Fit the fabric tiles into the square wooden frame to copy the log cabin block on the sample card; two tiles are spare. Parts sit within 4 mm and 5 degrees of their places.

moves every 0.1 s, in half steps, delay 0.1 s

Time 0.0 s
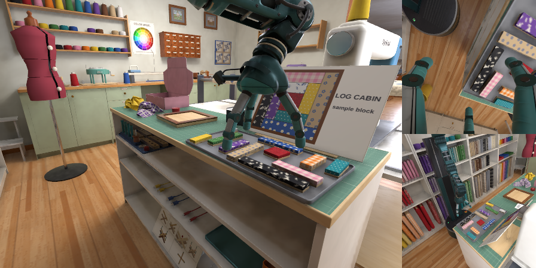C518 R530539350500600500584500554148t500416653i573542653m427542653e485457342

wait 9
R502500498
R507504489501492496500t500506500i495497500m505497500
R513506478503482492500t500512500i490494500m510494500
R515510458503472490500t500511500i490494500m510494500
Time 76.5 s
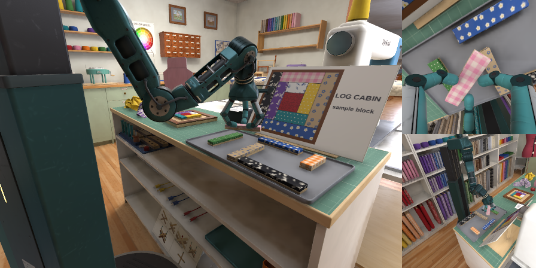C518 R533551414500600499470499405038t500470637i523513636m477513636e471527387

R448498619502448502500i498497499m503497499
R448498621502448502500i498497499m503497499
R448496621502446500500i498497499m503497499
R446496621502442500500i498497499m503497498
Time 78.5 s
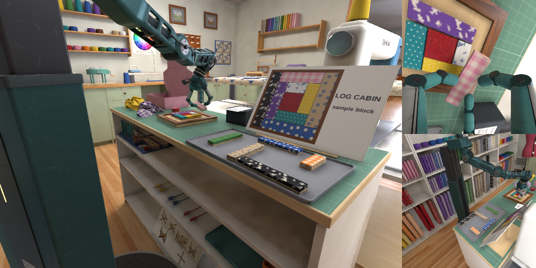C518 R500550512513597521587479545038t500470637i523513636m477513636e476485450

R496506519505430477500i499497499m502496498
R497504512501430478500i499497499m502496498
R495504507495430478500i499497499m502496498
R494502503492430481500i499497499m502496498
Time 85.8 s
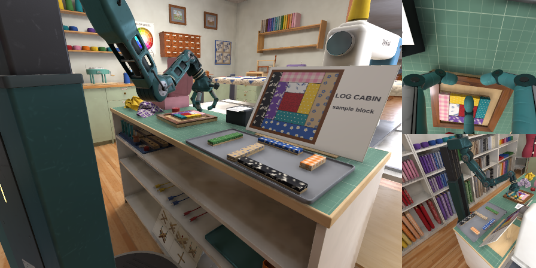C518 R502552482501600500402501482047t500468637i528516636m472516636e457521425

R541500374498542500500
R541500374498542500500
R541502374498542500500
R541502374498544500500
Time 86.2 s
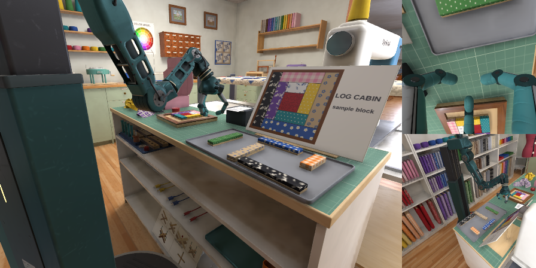C518 R510552456501600500401501512047t500468637i528516636m472516636e458527412

R541502374498542500500
R541500376498542500500
R541500376498542500500
R541502376498542500500
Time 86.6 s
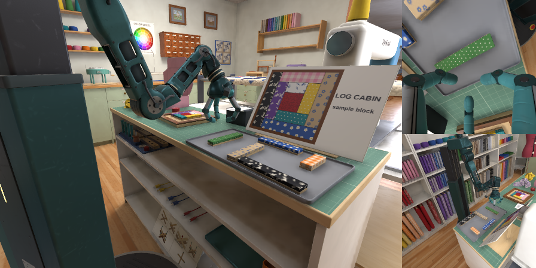C518 R518552430500600500409500541047t500468637i528516636m472516636e459529402

R541504376498542500500
R536508385498538500500
R530514400498534500500
R525524422498526498500
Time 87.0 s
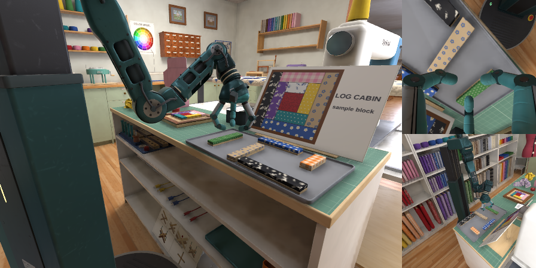C518 R526553405499600500425499566047t500468637i528516636m472516636e462530394

R517528445498518498500
R508526469498510498500
R504518487
R502508498500502500500
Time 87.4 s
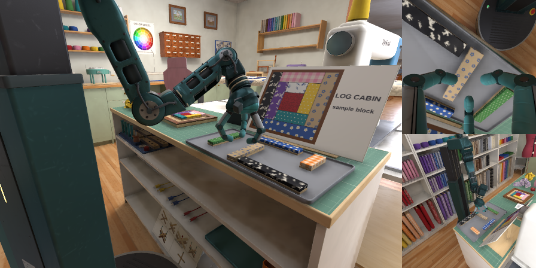C518 R530558392500600500435500576047t500468637i528516636m472516636e462530390

hold
R500500500500500500500
hold
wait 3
R504504503t500498502i502501502m498501502
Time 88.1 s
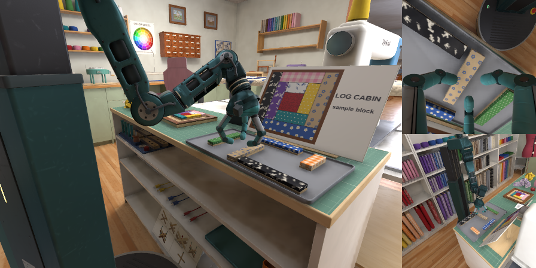C518 R530559391500600500435500576047t500468637i528516636m472516636e462531390

R511510507
R518516512
R518522514
R513526510
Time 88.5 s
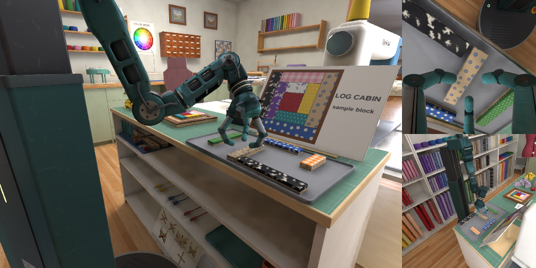C518 R532561393500600500435500576051t500466639i529517638m471517638e463530390

R506524503500498498500
R500518500
R498512500
hold
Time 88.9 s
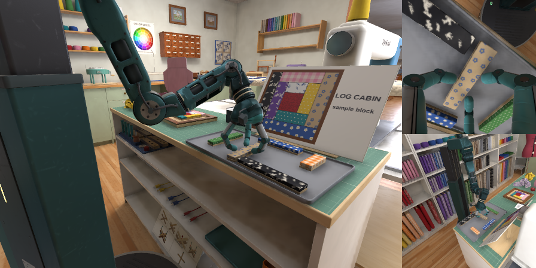C518 R534566394500600500435500576051t500466639i529517638m471517638e462530391

hold
hold
Rt500506498i495497498m505497498
Ri491495498
Ri495497498
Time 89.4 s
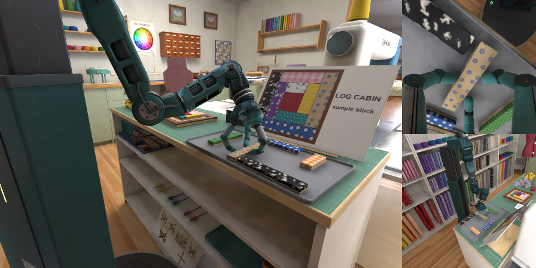C518 R534566394500600500435500576049t500467638i528516638m471516638e462530390

Rt500497500i496498499m505497499
Ri500500499
Rm504498500
Rt500501499i497499498m501499499
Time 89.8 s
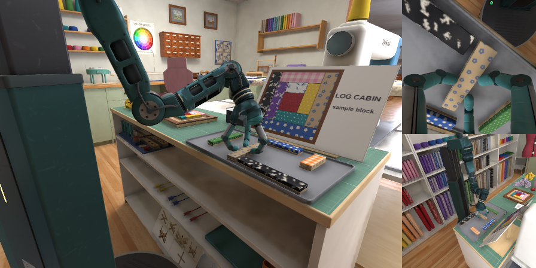C518 R533566394500600500435501576040t500468637i523514636m477513636e462530390

Rt500504499i494497498m503498498
Rt500505498i494496497m503498497
Rt500505497i495497498m504498498
hold
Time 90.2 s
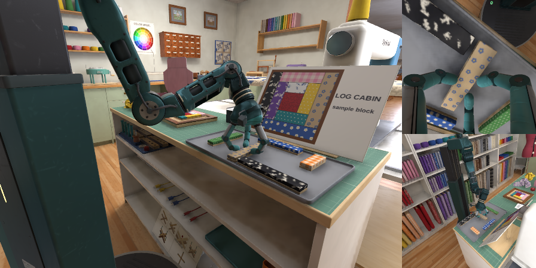C518 R533566394500600500435501576036t500468637i521512635m479512635e462530390

hold
R500492500
R500476500
R495456509500498500500
R483442524500494500500
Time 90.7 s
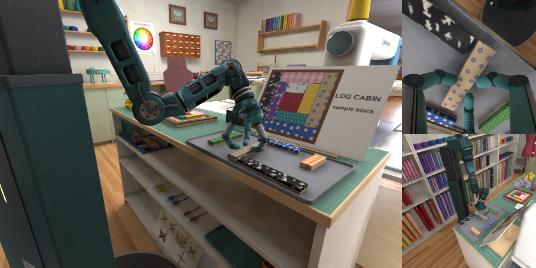C518 R533564394500600500435501576035t500468636i520511635m480512635e463530391

R466444551500486500500
R449456579500478500500
R436472599500472502500
R428484606500472502500
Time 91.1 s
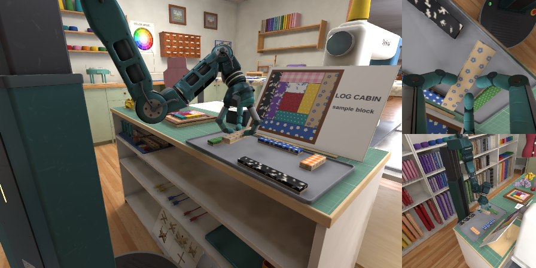C518 R527553404501600500428501570035t500468636i520511635m480512635e462530394

R428492606500472502500
R430494605502474498500t500505498m501498499
R437492609503476496500m501498499
R443488614505480491500m501498500
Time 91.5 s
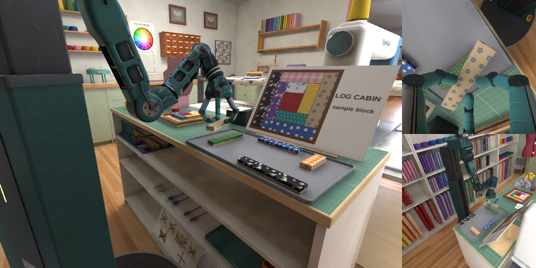C518 R513551426502600499416502554035t500468636i520511635m480512635e456531400

R450484619506484487500m501498500
R456484620508490487500m501497500
R466482619512498486500m501497499
R476480620516506486500i498498499m501497499
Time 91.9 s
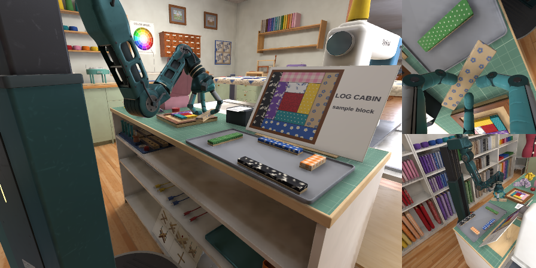C518 R503548450510599504410508544035t500468637i520511635m480512635e453529409

R489480622519514488500i498498499m501497499
R501484625523522491500i498498499m501497499
R513490623526532497500i498498499m501497499
R519496623531538504500i498498499m501497499
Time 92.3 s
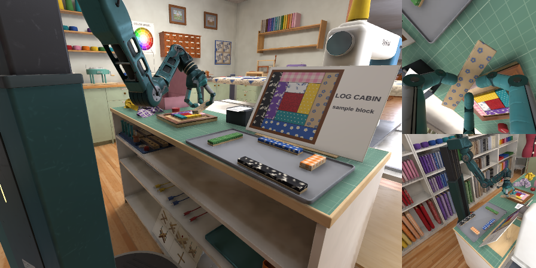C518 R500544476520597514416510553035t500468637i520511635m480511636e453522424

R518502617533544510500i498498499m501497499
R515506609536550518500i498498498m501497498
R510510596537554522500i498498498m501497498
R504512580533556526500i498498499m501497499
